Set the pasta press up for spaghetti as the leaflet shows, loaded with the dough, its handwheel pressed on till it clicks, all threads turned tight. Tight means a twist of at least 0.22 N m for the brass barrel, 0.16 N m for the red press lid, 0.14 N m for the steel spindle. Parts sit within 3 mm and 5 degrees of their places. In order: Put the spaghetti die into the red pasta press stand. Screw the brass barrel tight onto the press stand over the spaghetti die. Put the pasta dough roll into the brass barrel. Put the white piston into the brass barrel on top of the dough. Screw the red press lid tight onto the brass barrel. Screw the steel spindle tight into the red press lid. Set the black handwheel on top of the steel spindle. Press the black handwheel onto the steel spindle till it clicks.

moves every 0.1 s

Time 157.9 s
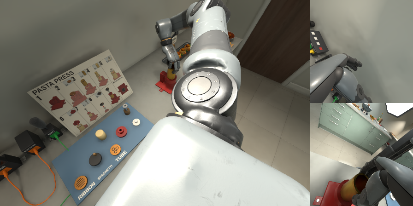C555 R528628403500600500546500411046t516513623i526577625m506576624r486543556e539541353 L373546232507497600593464493096t517513622i529394624m506393625r482393621e445591131 E444555

R499499500500552500500t502517498
R499499500500552500500
R500498500500553501500e522493494
R500498501500553501500
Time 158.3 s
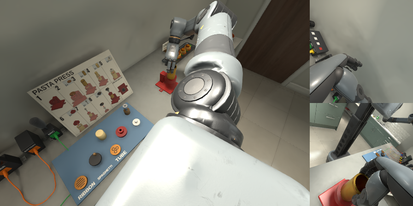C555 R527629403501600500459500409046t516513624i526577625m506576624r486543556e546543351 L373546232507497600593464493096t517513622i529394624m506393625r482393621e445591131 E444555

R500499501500553501500
R501498500500552501500
R501498500500552501500
R501499501500553501500
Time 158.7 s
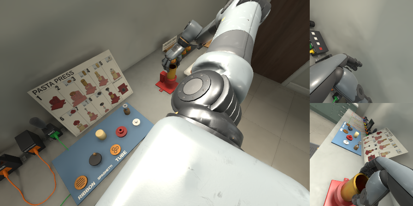C555 R527629404500600499406500466046t516514624i526577625m506576624r486543556e560534344 L373546232507497600593464493096t517513622i529394624m506393625r482393621e445591131 E444555

R501499501501553501500
R501498500501552500500
R501499500500552500500
R501499501500552501500e520488475
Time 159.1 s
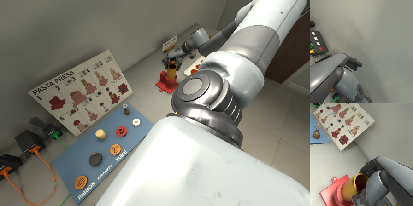C555 R528629404500600500410500544046t516514624i526577625m506576624r486543556e570523333 L373546232507497600593464493096t517513622i529394623m506393625r482393621e445591131 E444555

R501498501501552500500
R501499500500552500500
R501500499499553500500e513510489
R501499499500552499500e498503504
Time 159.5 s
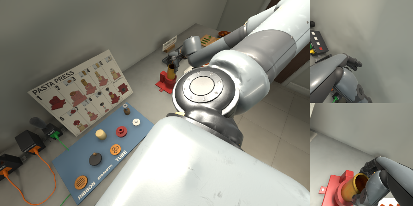C555 R528629404499600499470501595046t516514624i526578625m506576624r486543556e578525325 L373546232507497600593464493096t517513622i529394623m506393625r482393621e445591131 E444555

R501499500500552499500
R501499500500552499500
R500499499500552499500
R500500499500552499500
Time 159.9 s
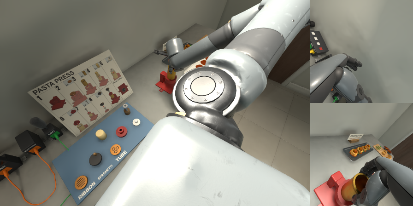C555 R528629403499600500547500588046t516514624i526578625m506576624r486543556e572526332 L373546232507497600593464493096t517513622i529394624m506393625r482393621e445591131 E444555

R500499500499552499500
R500499500499553499500
R500499499499553499500
R500499499499552499500
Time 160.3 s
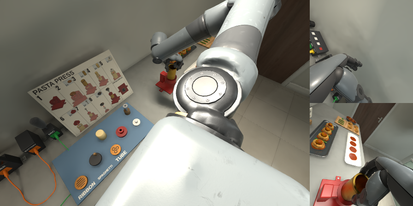C555 R528629403500600501596500527046t516514624i526577625m506576624r486543556e558529344 L373546232507497600593464493096t517513622i529394623m506393625r482393621e446591131 E444555

R499499500499550500500
R499497499499538500500e474503512
R499496499499524500500
R500496499500511500500
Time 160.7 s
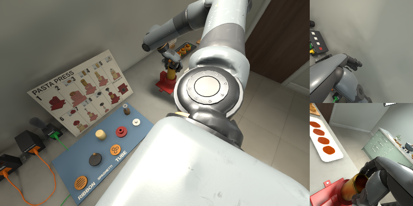C555 R528629402500600500595500470046t516514624i526578625m506576624r486543556e547531349 L373546232507497600593464493096t517513622i529394623m506393625r482393621e445591131 E444555

hold
hold
hold
R501499500t502512499i500494499m500495499
R501501501500499500500t500504500i500498500m500498500
